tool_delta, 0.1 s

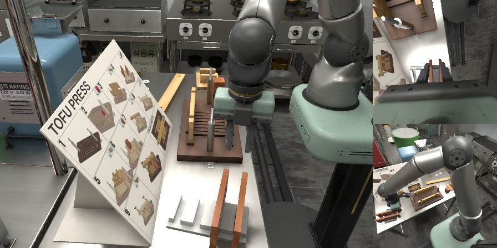R 116 393 520, 1 100 0, 98 -1 -19, 28. Camera 522, 1 55 84, 100 -1 0

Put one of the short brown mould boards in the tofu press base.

R449508505500500503500
